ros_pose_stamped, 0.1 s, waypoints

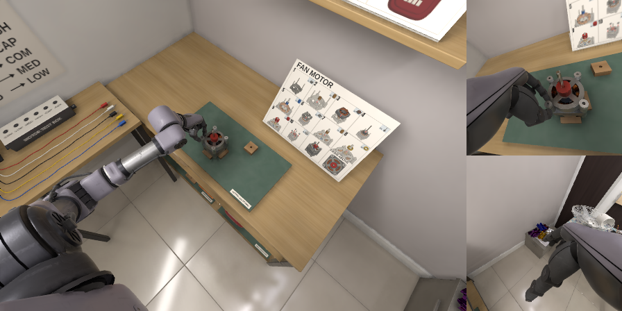R 402 -361 246, 31 13 -94, 38 -92 0, 96, tips 15 -12 123, 26 105 124, 5 106 125, -16 106 122, -40 102 103. L 450 450 103, 1 -22 -98, -92 -38 8, 6, tips 14 -32 124, 22 -61 125, 5 -44 64, -12 -41 57, -28 -39 52. Base. Head 43 63. Camera 206 43 833, 33 31 -89, 68 -73 0
right_pose: {position: {x: 0.4021, y: -0.3615, z: 0.2461}, orientation: {x: -0.966, y: -0.193, z: -0.168, w: 0.035}}
right_gripper: {position: 0.0960}
right_thumb: {thumb_x: 0.0150, thumb_y: -0.0120, thumb_z: 0.1231}
right_index: {index_x: 0.0259, index_y: 0.1054, index_z: 0.1244}
right_middle: {middle_x: 0.0050, middle_y: 0.1062, middle_z: 0.1253}
right_ring: {ring_x: -0.0161, ring_y: 0.1062, ring_z: 0.1217}
right_little: {little_x: -0.0397, little_y: 0.1020, little_z: 0.1032}
left_pose: {position: {x: 0.4497, y: 0.4498, z: 0.1028}, orientation: {x: 0.829, y: -0.548, z: 0.064, w: 0.088}}
left_gripper: {position: 0.0062}
left_thumb: {thumb_x: 0.0140, thumb_y: -0.0315, thumb_z: 0.1239}
left_index: {index_x: 0.0217, index_y: -0.0611, index_z: 0.1248}
left_middle: {middle_x: 0.0050, middle_y: -0.0443, middle_z: 0.0640}
left_ring: {ring_x: -0.0116, ring_y: -0.0414, ring_z: 0.0569}
left_little: {little_x: -0.0276, little_y: -0.0393, little_z: 0.0516}
base: {forward: 0.0000, left: 0.0000, turn_left: 0.000}
head: {pan: 0.754, tilt: 1.101}

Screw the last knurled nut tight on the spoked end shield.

right_pose: {position: {x: 0.4027, y: -0.3620, z: 0.2473}, orientation: {x: -0.966, y: -0.192, z: -0.166, w: 0.039}}
left_pose: {position: {x: 0.4482, y: 0.4478, z: 0.1027}, orientation: {x: 0.964, y: -0.242, z: 0.087, w: 0.061}}
left_gripper: {position: 0.0065}
left_thumb: {thumb_x: 0.0140, thumb_y: -0.0311, thumb_z: 0.1239}
left_index: {index_x: 0.0216, index_y: -0.0612, index_z: 0.1248}
left_middle: {middle_x: 0.0050, middle_y: -0.0445, middle_z: 0.0637}
left_ring: {ring_x: -0.0117, ring_y: -0.0413, ring_z: 0.0570}
left_little: {little_x: -0.0274, little_y: -0.0395, little_z: 0.0512}
base: {forward: 0.0002, left: -0.0002, turn_left: -0.001}
head: {pan: 0.750, tilt: 1.101}
